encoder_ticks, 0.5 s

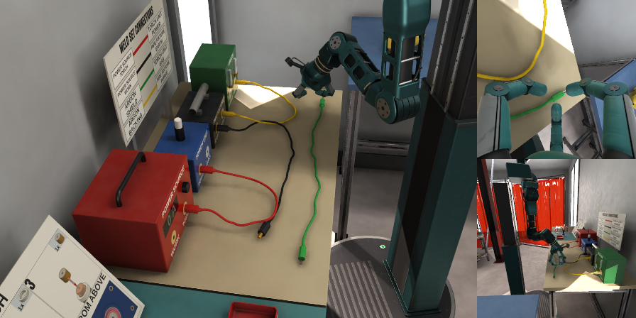R joints 72 -14 123 29 -85 73, 210 -309 72, 1 -58 -81, -89 -37 26, 34, tips 0 -26 136, 22 13 136, -22 13 137. Torso joints 789. Base. Camera 543 1099 943, -5 -78 -62, -99 10 -5
2866,1891,3451,2378,1084,2882,34,0,-26,136,22,13,136,-22,13,137,789,0,0,2048

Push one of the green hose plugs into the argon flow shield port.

2867,1868,3377,2298,1230,2981,34,0,-26,137,22,13,136,-23,13,136,789,0,0,2048
